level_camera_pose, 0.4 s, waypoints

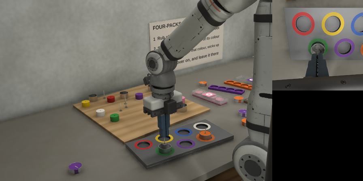R 58 447 834, 0 100 0, 85 0 53, 2. Base. Camera 529, -2 35 94, 100 6 0
R515612458500600500585500553002 B500500500

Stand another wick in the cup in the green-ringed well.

R515614458500600500585500553004
